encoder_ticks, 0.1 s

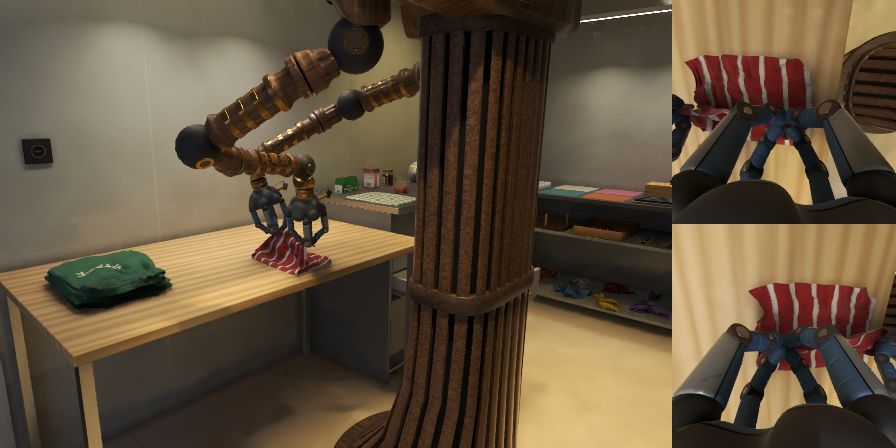R joints 1 77 -116 58 93 -79 -77, 695 10 893, -17 -24 -96, -72 69 -5, 5, tips 0 -14 174, 13 -2 172, -2 11 172, -7 -2 170. L joints 44 62 -118 119 42 -68 133, 506 17 894, 18 -24 -95, -70 -71 5, 5, tips 0 13 173, 9 3 171, 0 -12 173, -15 0 174. Torso joints 500. Base. Camera -684 1085 1319, 69 -69 -22, -71 -70 0
2062,2926,733,2705,3109,1154,1170,5,0,-14,174,13,-2,172,-2,11,172,-7,-2,170,2552,2750,701,3401,2520,1280,3558,5,0,13,173,9,3,171,0,-12,173,-15,0,174,500,0,0,2048

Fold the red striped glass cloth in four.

2068,2925,732,2712,3105,1160,1172,0,0,7,159,-18,0,149,0,-19,149,17,0,151,2547,2747,703,3395,2523,1278,3558,0,0,-5,160,-19,0,149,0,18,149,18,0,148,500,0,0,2048
